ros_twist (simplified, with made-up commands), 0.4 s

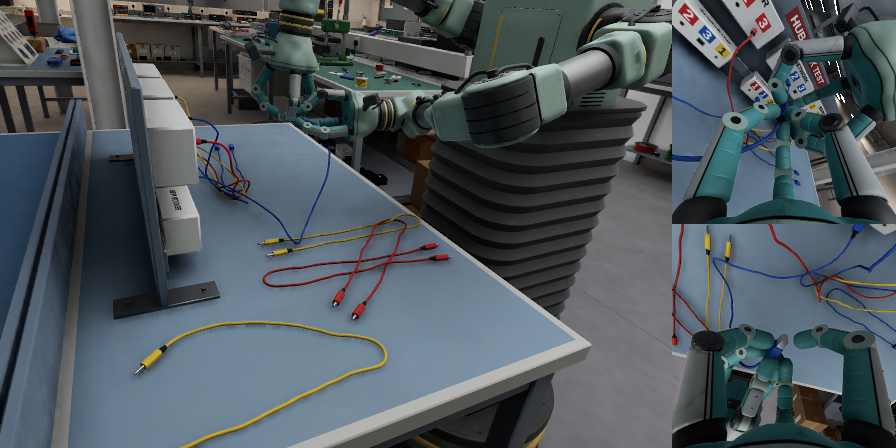R 602 -66 186, 10 -1 -99, -14 -99 0, 29, tips 0 -21 132, 18 10 133, -21 14 132. L 575 -54 191, 98 -21 -4, 4 -4 100, 7, tips 0 9 146, 12 -7 147, -9 -7 146. Base. Camera 875 704 384, -41 -79 -46, -90 43 8

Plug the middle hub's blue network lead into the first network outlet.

right_twist: {linear: {x: 0.021, y: -0.014, z: 0.029}, angular: {x: 0.00, y: 0.00, z: 0.00}}
right_gripper: {position: 0.031}
right_thumb: {thumb_x: 0.000, thumb_y: 0.000, thumb_z: 0.000}
right_index: {index_x: 0.000, index_y: 0.000, index_z: 0.000}
right_middle: {middle_x: 0.003, middle_y: -0.005, middle_z: 0.001}
left_twist: {linear: {x: 0.000, y: 0.000, z: 0.000}, angular: {x: 0.00, y: 0.00, z: 0.00}}
left_gripper: {position: 0.000}
left_thumb: {thumb_x: 0.000, thumb_y: 0.000, thumb_z: 0.000}
left_index: {index_x: 0.000, index_y: 0.000, index_z: 0.000}
left_middle: {middle_x: 0.000, middle_y: 0.000, middle_z: 0.000}
cmd_vel: {linear: {x: 0.000, y: 0.000}, angular: {z: 0.000}}
